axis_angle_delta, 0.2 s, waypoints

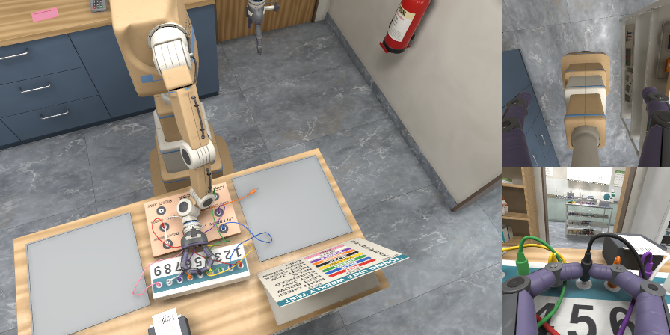R -39 -785 93, -3 -100 -5, -100 2 5, 5, tips 0 -11 130, 0 10 130. L 347 -14 348, 0 0 -100, 0 -100 0, 126, tips 0 75 146, 0 -74 147. Base. Camera 21 -1063 1310, 15 45 -88, 97 -26 3

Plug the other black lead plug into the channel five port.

right position: 0.1 0.2 -0.8; rotation: -0.91 -0.31 -0.28 1.4; gripper: 0.0; thumb: 0.0 1.3 -0.9; index: 0.0 -2.2 -1.5
left position: 0.0 -0.2 0.0; rotation: 1.00 -0.07 -0.04 0.2
base: 0.0 0.0 0.0
